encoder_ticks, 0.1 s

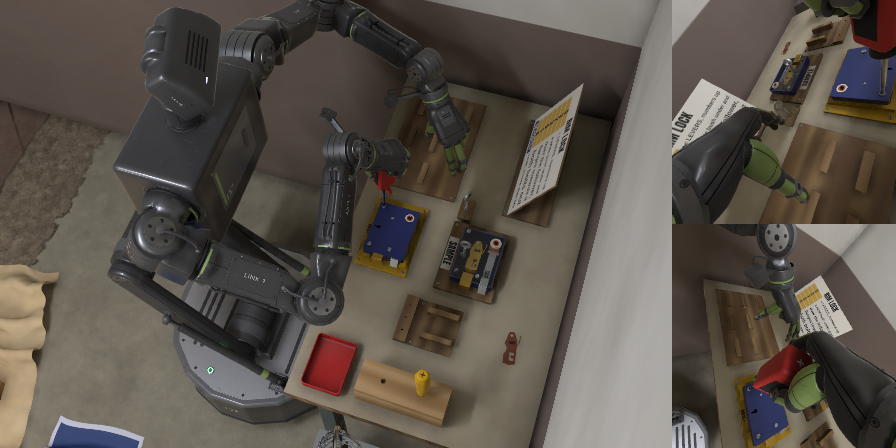R joints 65 -1 -74 108 42 -87 51, 346 173 197, -5 3 -100, 68 73 -2, 36, tips 15 21 124, 24 71 125, 7 72 125, -10 43 56, -22 42 51. L joints 13 63 -19 107 75 -58 -19, 437 320 90, 0 0 -100, -76 65 1, 96, tips 15 12 123, 24 -106 124, 6 -106 125, -10 -40 66, -21 -39 60. Torso joints 445. Base. Camera 669 -725 1755, -22 42 -88, 94 33 -7
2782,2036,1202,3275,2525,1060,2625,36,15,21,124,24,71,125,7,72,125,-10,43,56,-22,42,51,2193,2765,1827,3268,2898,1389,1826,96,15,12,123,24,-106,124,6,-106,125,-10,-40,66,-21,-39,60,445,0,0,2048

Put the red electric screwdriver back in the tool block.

2784,2048,1208,3272,2554,1094,2569,20,24,56,111,21,53,120,5,54,118,-11,43,56,-22,42,51,2193,2765,1827,3268,2898,1389,1826,92,15,4,124,24,-95,125,6,-98,125,-10,-40,66,-22,-39,59,445,0,0,2048
